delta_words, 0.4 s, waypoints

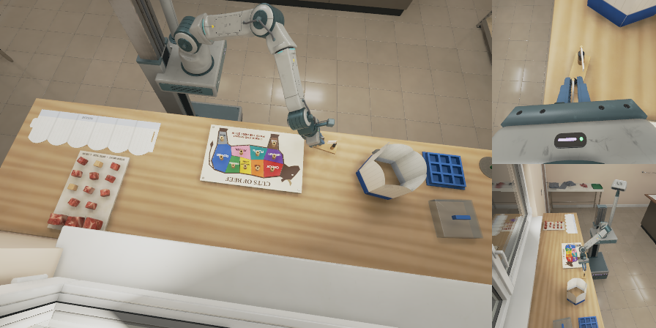R 326 912 440, 60 80 1, 0 1 -100, 11. Base. Camera 1827, 0 94 34, 100 0 0

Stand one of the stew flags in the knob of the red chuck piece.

R up 14 close 11
